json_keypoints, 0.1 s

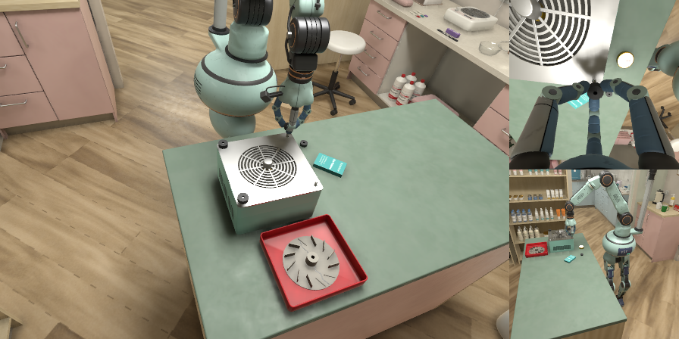R -62 -478 1027, -1 0 -100, 41 91 0, 19, tips 0 -16 146, 16 9 146, -15 9 146. Base. Camera -414 -1051 1560, 28 62 -74, 94 -34 7
{"arm": {"points": [-60.6, -478.6, 1147.3, -69.8, -496.1, 1027.4, -53.7, -460.7, 1027.3], "thumb": [0.0, -15.8, 146.2], "index": [16.4, 9.4, 146.0], "middle": [-15.2, 8.8, 145.9]}, "base": [0.0, 0.0, 0.000]}

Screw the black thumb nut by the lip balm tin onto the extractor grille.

{"arm": {"points": [-61.9, -478.1, 1132.3, -66.6, -489.5, 1012.4, -56.6, -467.5, 1012.3], "thumb": [0.0, -4.1, 140.5], "index": [0.7, 0.4, 137.1], "middle": [-0.3, 0.6, 137.8]}, "base": [-0.1, 0.0, 0.000]}
